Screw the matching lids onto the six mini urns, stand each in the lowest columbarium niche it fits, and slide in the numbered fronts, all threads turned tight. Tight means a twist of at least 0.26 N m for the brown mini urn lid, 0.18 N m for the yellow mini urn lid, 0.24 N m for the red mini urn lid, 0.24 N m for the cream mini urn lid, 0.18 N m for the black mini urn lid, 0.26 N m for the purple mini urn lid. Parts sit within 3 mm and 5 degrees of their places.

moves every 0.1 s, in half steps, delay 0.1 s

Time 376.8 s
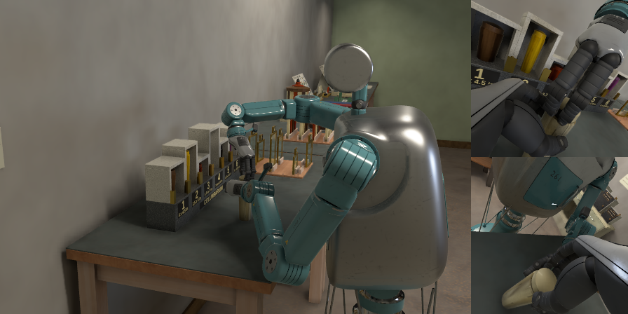C515 R514620645500600500530500405036t515522624i521573625m504573625e569568692 L513630644530538588595500468038t515480624i521426625m504426625e537640528

R498500501500560500500t504530490i499479494m501488496 L500500500
R498500501500578500500t504533489i499477493m500487496
R500500503500594500500e575488526
R500500503500600500500
R498500501500598500500
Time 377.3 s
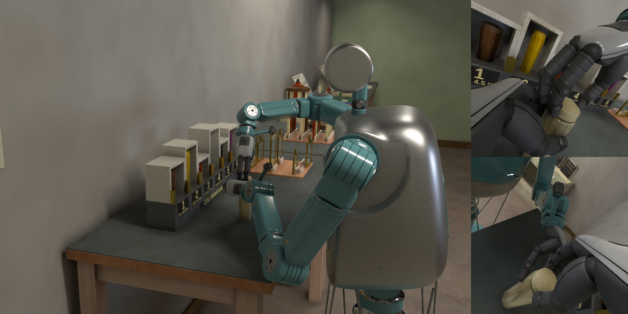C515 R514620645500600501461501408035t515522624i521572625m503572625e586566699 L513630645530538588595500468038t515480624i521426626m504426625e537640528

R498500501498592501500
R500502503500586503500
R500502503501584502500
R498502501500584500500
R498502501500588500500
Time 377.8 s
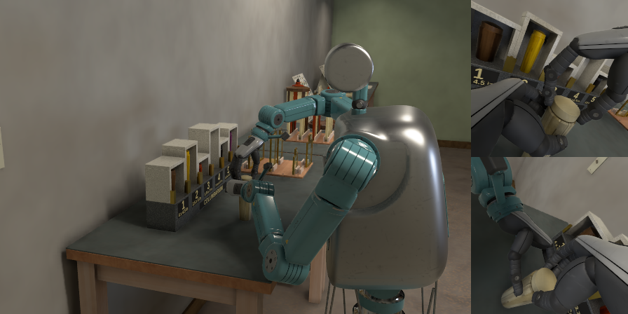C515 R514620645500600500410500457035t515522624i521572625m503572625e593564700 L513630645530538588595500468038t515479624i521426626m504426625e537640528

R500502503500594500500
R500502503500600500500e427482478
R498502501500604500500 Le495498496
R497502502500604500500
R500502503500604500500
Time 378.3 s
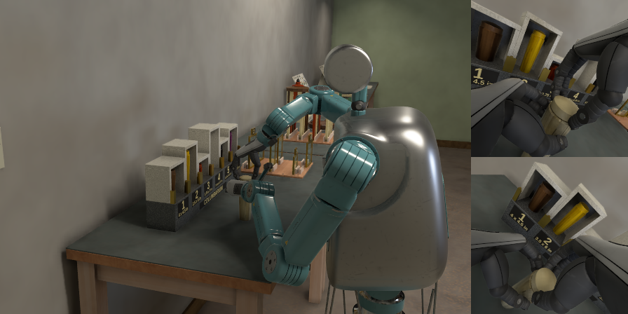C515 R513620645500600500412500548035t515522624i521572625m503571625e573559693 L513629645530538588595500468038t515480624i521426626m504426625e536640528

R501502502502604499500e407490445
R501502502502604499500e418458432
R501502502502598499500e436434426 Le500500497
R502502503502584499500e453446438 Le500502497
R500502503502566499500e468470454
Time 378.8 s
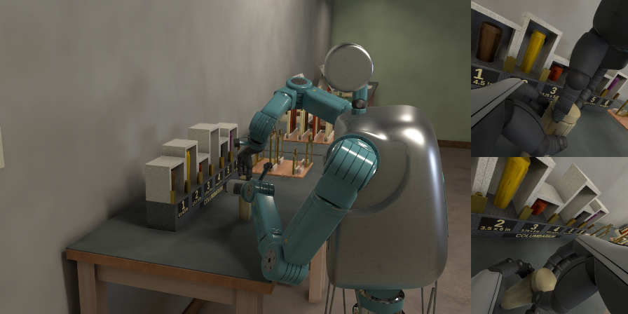C515 R513620645500600499476501597035t515522624i521572625m503571625e557551679 L513629644530538588595500468038t515480624i521426626m504426625e536639528

R500502503502536499500
R501502502500512500500
R502502503500502500500
hold
R501502502t504532489i499479494 Lt504469491i499522494m501511497
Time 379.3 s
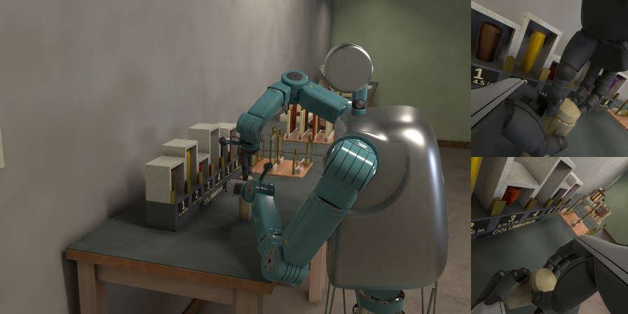C515 R513620646500600500506500600035t515521624i521572625m503571625e553547674 L513629645530538588595500468038t515480624i521426626m504426625e536640528

R500502500t502516497i499490498m501494499 Lt502485497i499511498m500505499
R500502500500498500500t499500500i500501500m500501500 Lt499500500i500499500m499500500
R500502497500496500500t500499500 Lt500501500m500499500
R499502496500494500500t500499500i500502500m500502500 Lt500501500i500498500m500498500
R498502494500488500500t500499500i500502500m500502500 L498500497t500501500i500498500m500498500
R499500496500476500500t500498500i500503500m500504500 L498500494t500502500i500497500m500497500
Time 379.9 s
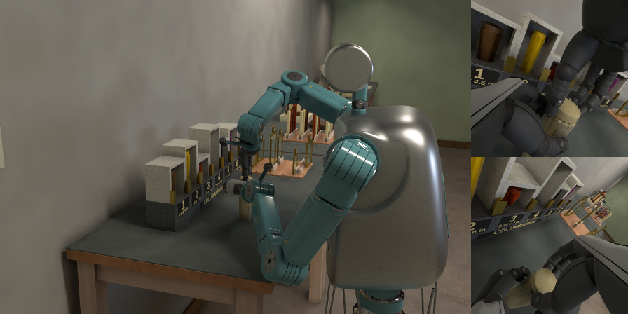C515 R513620645500600500503500600040t515519625i521574625m503573626e553547674 L513630644529538588595500468044t515483624i521424626m504424625e536640528

R500500500499462498500t500492500i500508500m500507500 Lt500505500i500496500m500495500
R500500500500450500500t500494500i500506500e527488522 L500500497t500504500i500497500m500497500
R500500500500432500500t500497500i500503500m501504500 L500500500t500502500i500499500
R500500500500412500500
R500500500500400500500e574504557 Lm501500500
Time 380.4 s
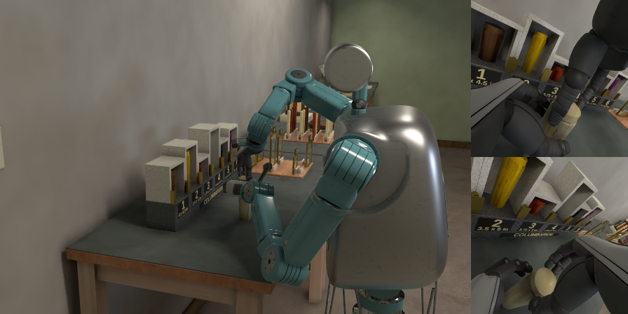C515 R513620645500600500458500591053t515513625i522581626m504580626e561546681 L513630643529538588595500468051t515487624i521420626m503420625e536640527

R500500500500396500500
R502500499500396500500
R501500502500396500500e599526553
R501500502500400500500
R500500500499406498500
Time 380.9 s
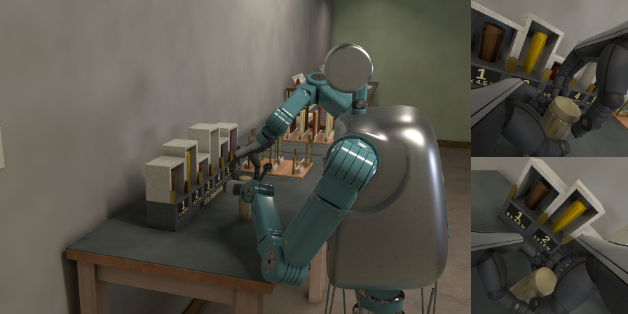C515 R513620645500600501402500519053t515513625i522580626m504581626e584551695 L513630644529538588595500468051t515487624i521420626m504420625e536640527

R500500500499412498500
R498500501498418501500
R498500501498422501500e510522507
R498500501500424500500e499542511
R498500501501422502500e485558507
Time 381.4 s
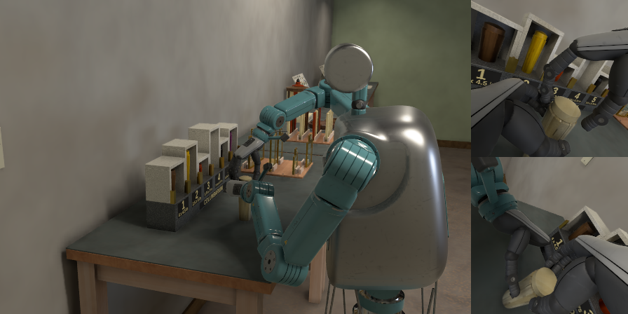C515 R513620645501600500412501452053t515513625i522580626m504581626e591555698 L513630643529538588595500468051t515487624i521420626m504420625e536640527

R500500500500418500500
R502500499500410500500
R500500497500402500500
R502500499500412500500
R500500500498430501500
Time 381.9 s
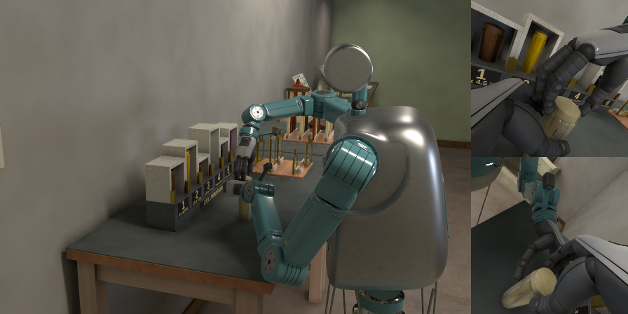C515 R513620645500600500479500402053t515513625i522580626m504581626e578566696 L513630643529538588595500468051t515487624i521420626m504420625e536640527

R500500500500458500500
hold
hold
hold
Rt500506500i500495500m500494500 Lt500495500i500505500m500505500
hold
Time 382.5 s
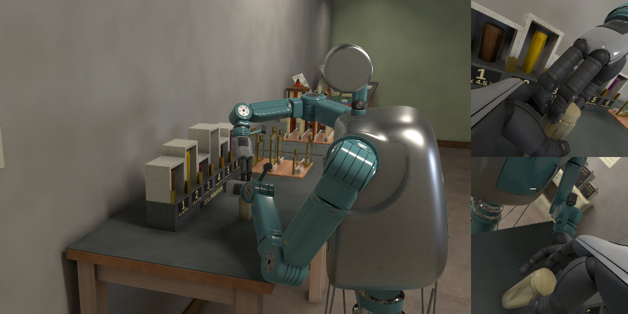C515 R513620645500600500504500400053t515513625i522580626m504581626e574567694 L513630644529538588595500468051t515487624i521420626m504420625e536640527

R500500500500502500500t500506500i500495500m500494500 L501500502t500495500i500506500m500505500
R500500500500504500500t500505500i500495500m500494500 Lt500496500i500506500m500505500
Rt500504500i500494500m500494500 Lt500501500i500501500m500505500
R500500500500502500500t500499500i500499500m500494500 Lt500499500i500503499m499500500
R500500500500504500500t501513497i499492498m500496498 Lt501486498i499510498m500503499
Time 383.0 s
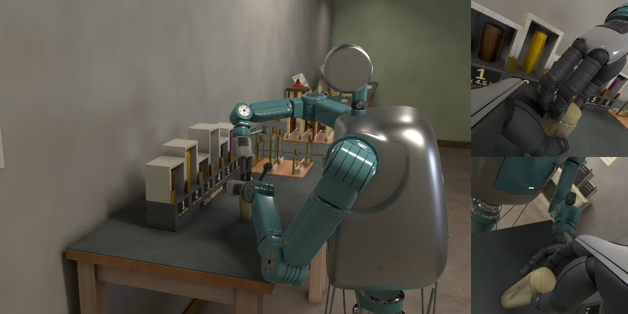C515 R513620645500600500502500400039t515519625i522573626m504571626e575567695 L513630644529538588595500468043t515484625i521425626m504427626e536640527

R500500500500510500500t502526493i499484496m500493497 Lt502472493i499519495m500507497
R500500500500520500500t503537487i499478493m500490495 Lt503464489i499524493m500511496
R500500500500532500500t503534488
R500500500501546502500t504535488i499476493m501487496 Lt504466489i499525493m500512497
R498500501501556502500e543488513 L500500500
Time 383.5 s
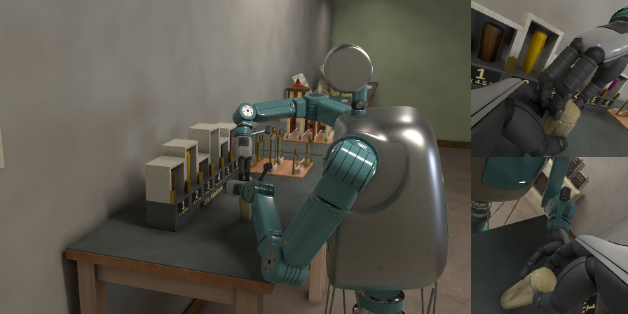C515 R513620645500600500488500401035t513522624i522572625m504572625e578567696 L513630644530538588595500468038t514480624i521426625m504427625e536640527

R498500501500574500500 Lm501513496
R500500500500588500500
R501500502498590501500
R501502502498586501500t508535488
R498502501500584500500
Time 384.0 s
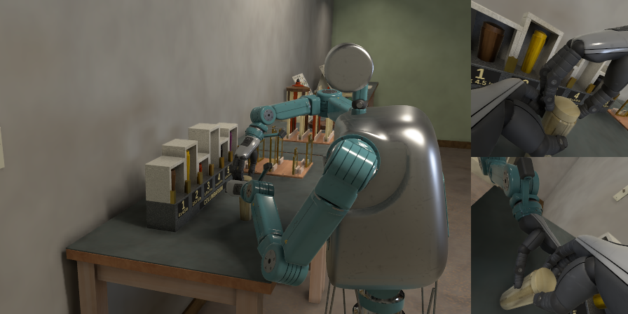C515 R513620645500600501429500430035t512522624i523572625m505572626e590564699 L513630644530538588595500468038t515480624i521426626m504427625e536640527

R499500498499584498500
R500502500499586498500
R498502501500592500500
R498502501500598500500
R498502501500600500500
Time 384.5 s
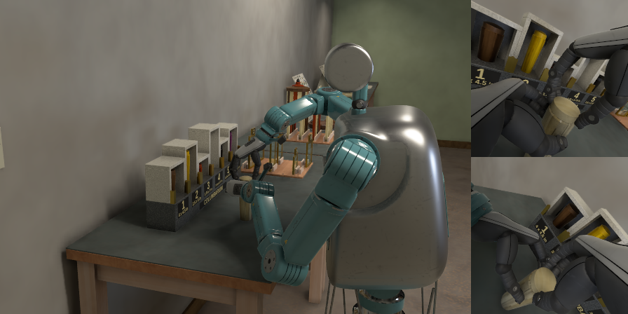C515 R513620645500600500400500508035t514521624i523571625m505571625e584561697 L513630644530538588595500468038t515480624i521426626m504427625e536640527

R498502501499600498500
R498500501500600500500t508535488e404474450
R500502500502600499500
R500502500500600497500e416466436
R500502500500596497500e429446431
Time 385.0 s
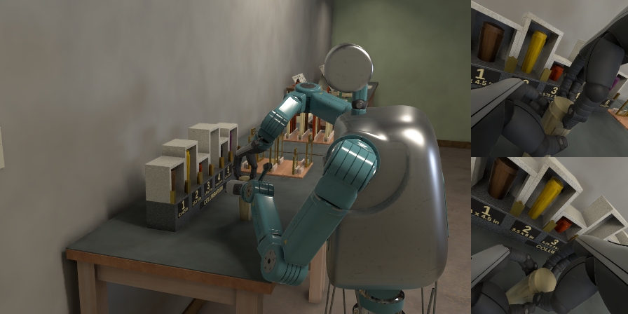C515 R513620645500600500443500582035t513521624i523571625m505571625e561556685 L513630644530538588595500468038t514480624i521426626m504427625e535640527

R501500502502582499500t511536488e449452441 Le504500499
R501502502500562500500e467474457
R501502502500534500500t515536487
hold
hold
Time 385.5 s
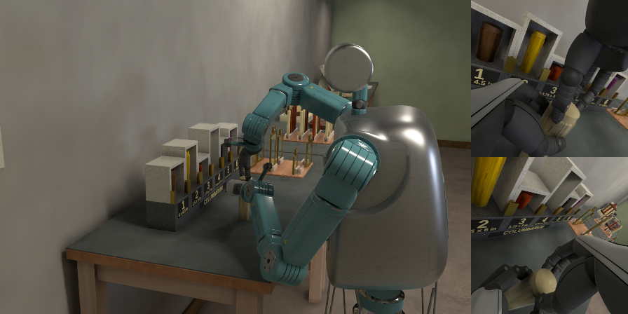C515 R513620645500600500492500600034t509521624i524570625m505571625e554549675 L513629644531538587594500467038t513480624i521427626m505426626e535640527

Rt515533489i497480493m499488496
R498502501t508516497i498491498m500494499 Lt506472492i500521494m500513495
Rt499500500i500501500m501500500 Lt505476494i500519495m499511496
R498498501t500499500m501501500 Lt505478495i499517496
R500486500t500499500i500502500m500502500 Lt504480496i499516496m500509497
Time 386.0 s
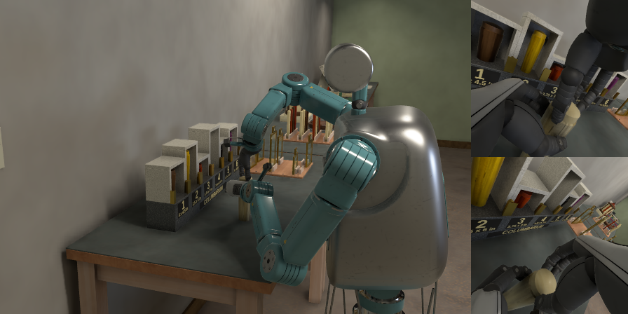C515 R513620645500600500493500600038t509519624i524572626m505572626e554549675 L513630644530538587595500468039t515481624i521427626m504427625e535640527

R501470502t501499500i500502500m500503500e510468493 Lt503481496i499515497m500508498
R503452508498498501500t501497500i500504500m500504500e525450496 Lt502481496i500513497m500507498
R508442514497492500500t503492500i499509500m500509500e537456509 L500498500t501481496m500506498
R515452529494480499500t504492500i498508500m499508500e558474536 L500490500t501482496i500512497
R518468544491470502500t504495500m499505500 L499480498t501482497
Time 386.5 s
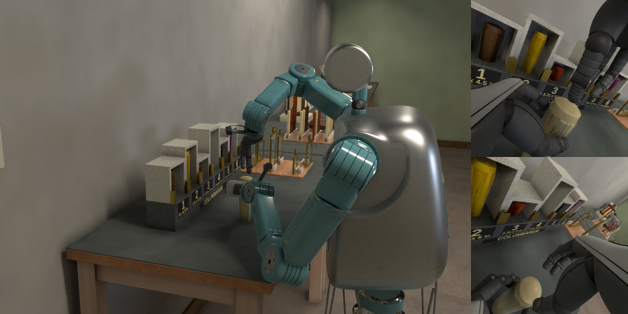C515 R514610647500600499489501599050t511514624i524578626m505579626e559541676 L513629644529538588595500468039t515482624i521428626m504428625e536640527

R524480547491466502500t503499500i498502500 L495468484
R524484545494464502500 L489458466t502483497i499511498m500505499
R520482535496462501500 L481450449
R516480528498462501500 L478446439
R512478519500462503500 L477444434i500511498e451480449
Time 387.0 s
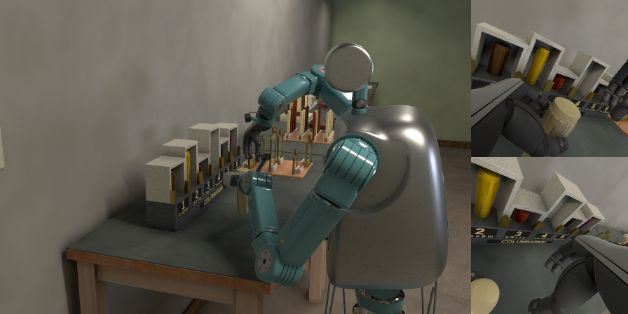C515 R520604659501600492454507589056t514511624i521582626m504582626e582544692 L509618634529538588595500468039t515482624i521428625m504428625e531638522

R510476510501462502500 L476444433e447474447
R508476504503462500500 L476444433e454474450
R507474500503462500500 L477444434
R506474495503462500500 L477446434
R504474492506462501500 L476446433
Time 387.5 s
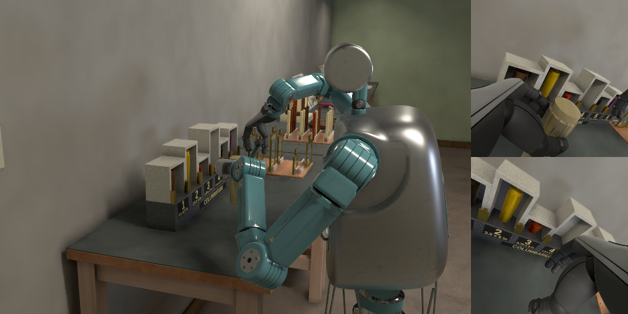C515 R522597660502600495427505568056t514511624i521582626m504582626e594547696 L504603616529538588595500468039t515482624i521428626m504428625e519631508

R504472489506462501500 L476446433
R504472489506462501500 L476444435
R506474495504464502500 L479450440
R509476498502468503500 L481458449
R508482501501476502500 L488468464
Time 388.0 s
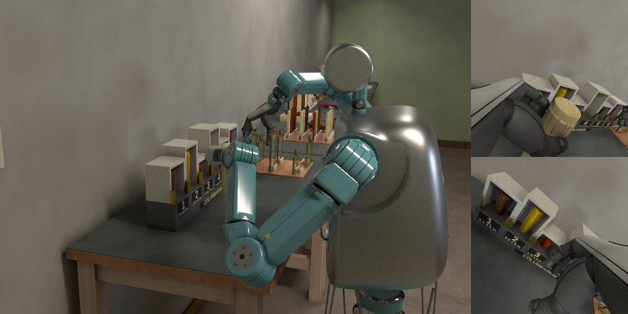C515 R524590658501600500408501540056t514511624i521582626m504582626e600550698 L498590599529538588595500468039t515482624i521428626m504428625e513623496

R504488502501484502500 L493480478
R501496502500492500500 L496492491
L498498497
hold
R500500500 Lt501482497
hold
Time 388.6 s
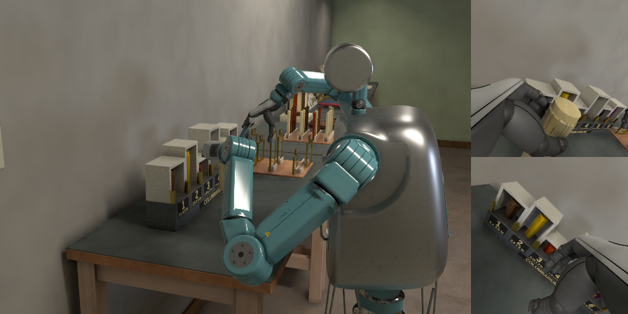C515 R524588658500600500406500533056t514511624i521582626m504582626e602551698 L497587596529538588595500468039t515482624i521428626m504428625e512621494

B500499500
B500494500
B500488500
B500482500
B500476500
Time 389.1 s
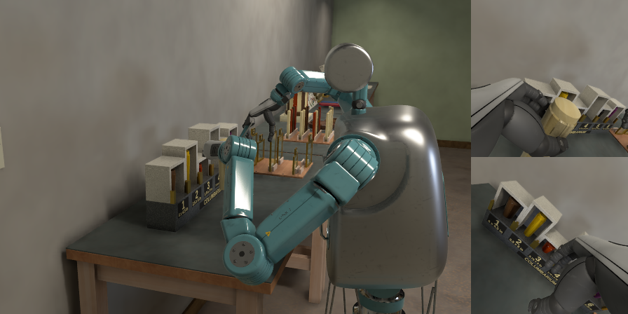C515 R526588662500600500406500533056t514511624i521582626m504582626e604551703 L498587599529538588595500468039t514482624i521428626m504427625e514621498

B500470500
B500465500
B500460499
B501455499
B501450500
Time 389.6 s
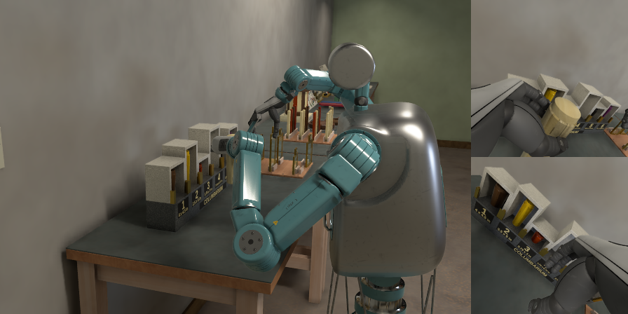C515 R532588679500600500406500533056t514511624i521582626m504582626e610551722 L504587617530538588595500468039t514482624i521428626m504427625e520621518

B500445500
B500442500
B500439500
B500436500
B501433499
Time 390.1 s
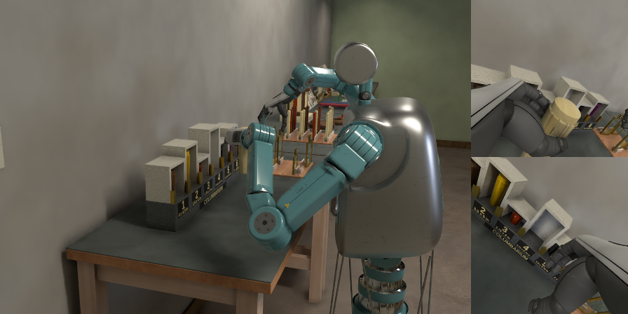C515 R542588710500600500406500533056t514511624i521582626m504582626e621551753 L514587648530538588595500468039t514482624i521428626m504427625e530621549

B501431499
B500429500
B500428500
B500428500
B501428500
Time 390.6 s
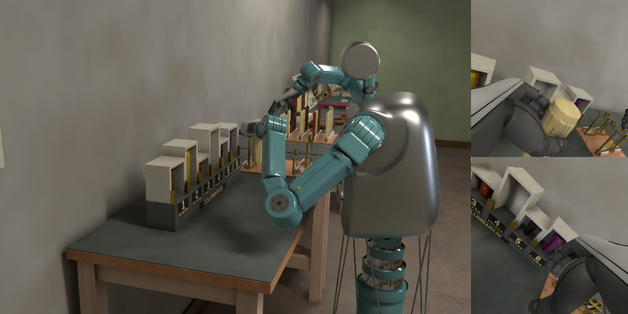C515 R554588747500600500406500533056t514511624i521582626m504582626e633551791 L526587685530538588595500468039t514482624i521428626m504427625e543621587

B501429500
B500430499
B500431499
B500433500
B501436500
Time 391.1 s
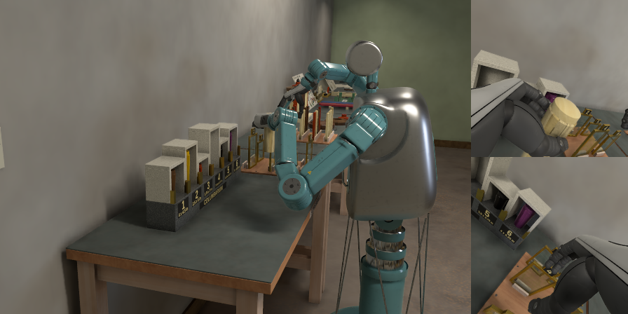C515 R567588784500600500406500534056t514511624i521582626m504582626e646551827 L539587722530538588595500468039t514482624i521428626m504427625e555621624

B501439500
B500443500
B500447500
B500451499
B500456499
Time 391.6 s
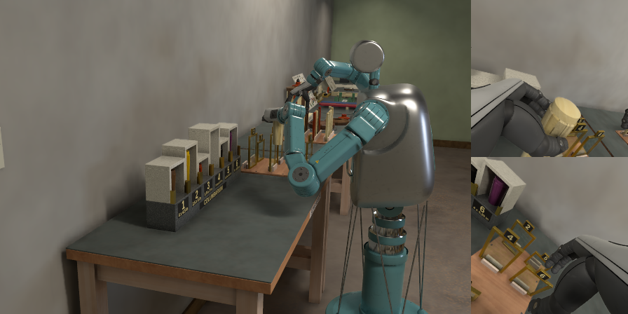C515 R577588815500600500406500534056t514511624i521582626m504582626e656551857 L549587753530538588595500468039t514482624i521428626m504427625e564621653

B500461500
B500466500
B500471500
B500477500
B501483500
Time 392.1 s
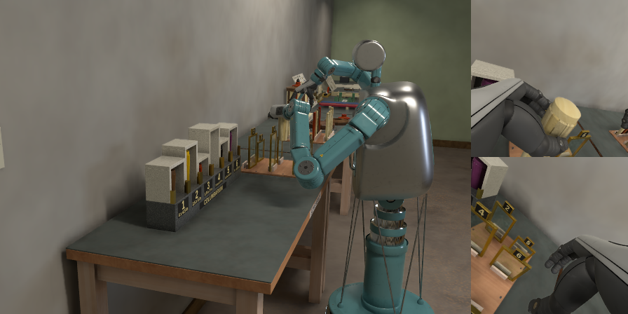C515 R583588834500600500406500534056t514511624i521582626m504582626e662551874 L555587772530538588595500468039t514482624i521428626m504427625e570621670

B501489500
hold
hold
hold
hold
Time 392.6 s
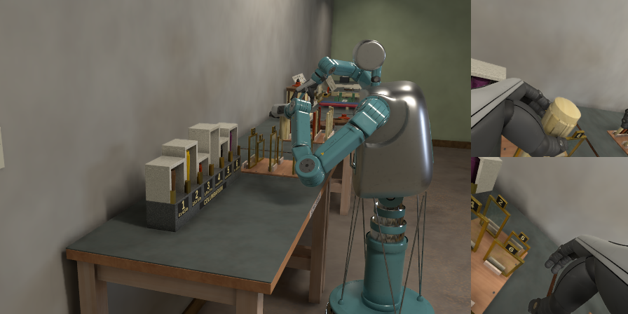C515 R584588837500600500406500534056t514511624i521582626m504582626e662551876 L556587775530538588595500468039t514482624i521428626m504427625e571621673

hold
hold
hold
L488502491500496500500
L474506479500488500500
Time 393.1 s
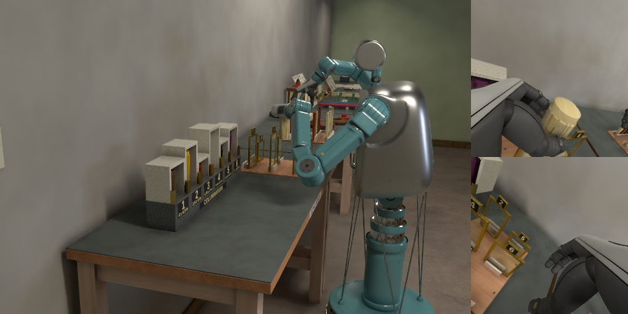C515 R584588837500600500406500534056t514511624i521582626m504582626e662551877 L555587775529538588595500469039t514482624i521428626m504427625e571621672

L452510461500478500500
L436516446500472500500
L426518436501466502500
L426518433503462500500
L432516434502460499500
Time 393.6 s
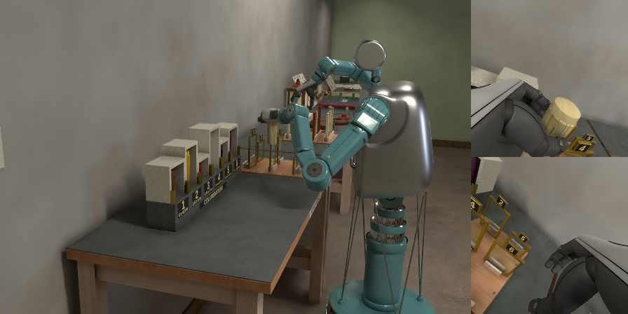C515 R584588837500600500406500534056t514511624i521582626m504582626e662551877 L538591760505537593600500495039t514482624i521428626m504427625e577623662

L437516435500460500500
L443516435500460500500
L447514437500460500500
L451514439500460500500e520512493
L455512441501460502500e518512497
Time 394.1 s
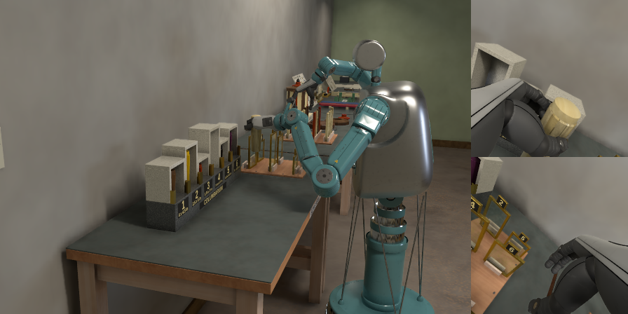C515 R584588837500600500406500534056t514511624i521582626m504582626e662551877 L522595743472537589595500530039t514482624i521428626m504427625e584627658

L458512442501460502500e515514503
L462512444500460500500e513516510
L465512444500460500500e509514516
L467512444500460500500e508514517
L469512446500460500500e505514519
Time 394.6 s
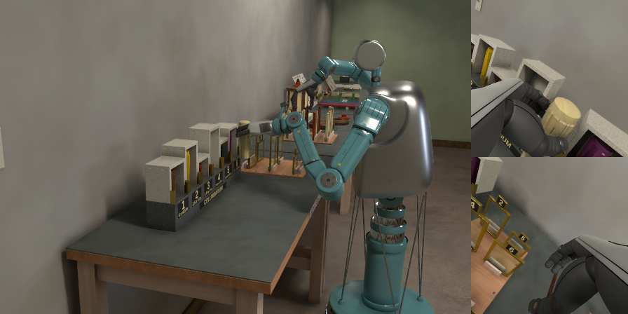C515 R584588837500600500406500534056t514511624i521582626m504582626e662551877 L512598728445536575581500559039t514482624i521428626m504427625e587629659

L471510449502460499500e501512522
L475510451502460499500e500510523
L478508451501460502500e498510524
L479508450500460500500e497508525
L479510453500460500500e492506526
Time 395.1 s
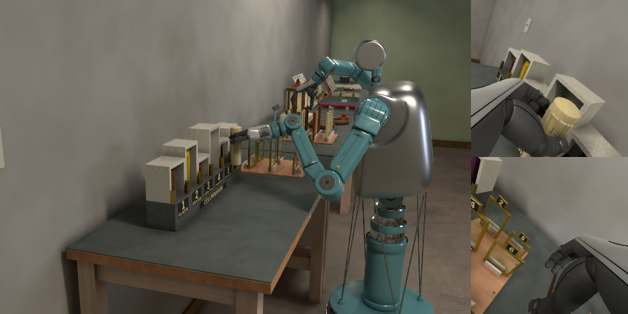C515 R584588837500600500406500534056t514511624i521582626m504582626e662551877 L504601712420535548551499586039t514482625i521428626m504427625e587633666

L477510460500464500500
L473508471500472500500
L469506486500482500500
L470506500
L481502505500498500500
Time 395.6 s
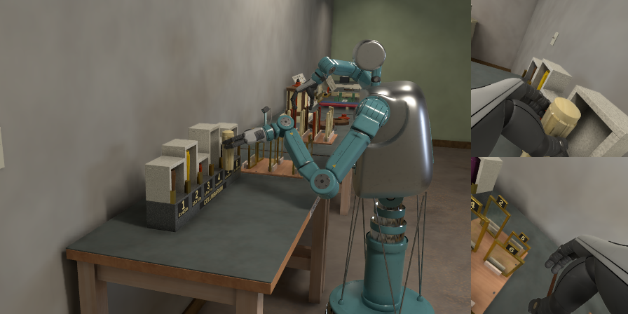C515 R584588837500600500406500534056t514511624i521582626m504582626e662551877 L497603705411535530532499595039t514482625i521428626m504427625e584633672

L494500502
hold
hold
hold
L488504504
L473506508500498503500
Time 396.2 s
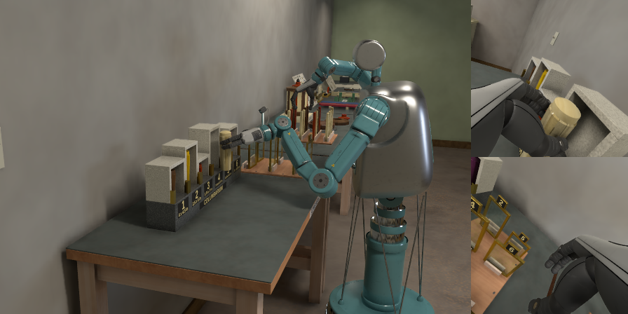C515 R584588837500600500406500534056t514511624i521582626m504582626e662551877 L496604705411535530531499595039t514482625i521428626m504427625e583633673

L466508511
L466508511e484492509
L475508507
L485508504
hold
